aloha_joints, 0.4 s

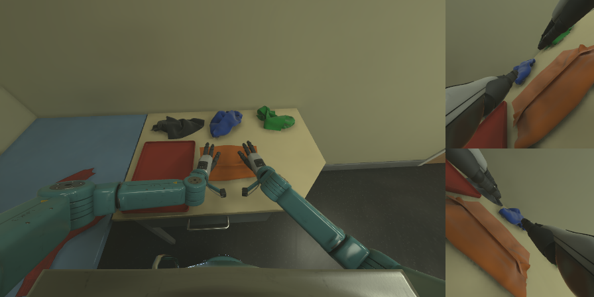R joints 13 20 -40 99 -16 -46 46, 492 -115 833, 33 6 -94, 93 14 34, 29, tips 56 104 74, 27 143 97, 4 153 102. L joints 49 24 -92 95 -14 -69 95, 484 60 832, 34 -2 -94, -94 5 -34, 30, tips 55 -104 74, 27 -144 97, 4 -153 102. Torso joints 379. Base. Head 0 52. Camera 121 0 1429, 62 0 -78, 0 -100 0
[0.850, 0.420, -1.612, 1.660, -0.250, -1.212, 1.658, 0.31, 0.055, -0.104, 0.074, 0.027, -0.144, 0.097, 0.004, -0.153, 0.102, 0.228, 0.355, -0.693, 1.727, -0.274, -0.808, 0.805, 0.31, 0.056, 0.104, 0.074, 0.027, 0.143, 0.097, 0.004, 0.153, 0.102, 0.379, 0.000, 0.000, 0.000, 0.001, 0.900]

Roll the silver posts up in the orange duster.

[0.768, 0.392, -1.693, 1.660, -0.444, -1.250, 1.753, 0.31, 0.056, -0.104, 0.074, 0.027, -0.144, 0.097, 0.004, -0.153, 0.102, 0.086, 0.345, -0.703, 1.746, -0.488, -0.678, 0.901, 0.31, 0.056, 0.104, 0.074, 0.027, 0.143, 0.098, 0.004, 0.153, 0.103, 0.378, 0.000, 0.000, 0.000, 0.001, 0.899]
